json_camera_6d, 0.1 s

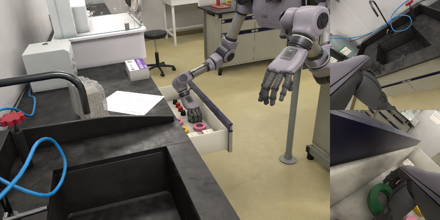R 170 46 1794, 9 89 45, 55 33 -77, 85, tips 15 -3 125, 25 97 126, 5 96 125, -15 97 122, -38 95 107. L 333 -50 905, 9 89 44, 83 -31 46, 96, tips 15 12 123, 26 -105 124, 5 -106 125, -16 -106 122, -40 -102 103. Base. Camera 1437, -9 -89 -44
{"right": {"position": [0.170, 0.046, 1.794], "rotation": [0.832, -0.314, 0.458, 0.548, 0.333, -0.767], "gripper": 0.085, "thumb": [0.015, -0.003, 0.125], "index": [0.025, 0.097, 0.126], "middle": [0.005, 0.096, 0.125], "ring": [-0.015, 0.097, 0.122], "little": [-0.038, 0.095, 0.107]}, "left": {"position": [0.333, -0.050, 0.905], "rotation": [-0.549, -0.328, 0.769, 0.831, -0.312, 0.460], "gripper": 0.096, "thumb": [0.015, 0.012, 0.123], "index": [0.026, -0.105, 0.124], "middle": [0.005, -0.106, 0.125], "ring": [-0.016, -0.106, 0.122], "little": [-0.040, -0.102, 0.103]}, "base": [0.000, 0.000, 0.000]}

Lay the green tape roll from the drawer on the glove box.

{"right": {"position": [0.170, 0.045, 1.794], "rotation": [0.832, -0.314, 0.458, 0.548, 0.334, -0.767], "gripper": 0.080, "thumb": [0.015, 0.000, 0.125], "index": [0.025, 0.094, 0.126], "middle": [0.005, 0.092, 0.125], "ring": [-0.015, 0.093, 0.122], "little": [-0.037, 0.092, 0.108]}, "left": {"position": [0.333, -0.050, 0.905], "rotation": [-0.549, -0.329, 0.769, 0.831, -0.312, 0.460], "gripper": 0.096, "thumb": [0.015, 0.012, 0.123], "index": [0.026, -0.105, 0.124], "middle": [0.005, -0.106, 0.125], "ring": [-0.016, -0.106, 0.122], "little": [-0.040, -0.102, 0.103]}, "base": [0.000, 0.000, 0.000]}
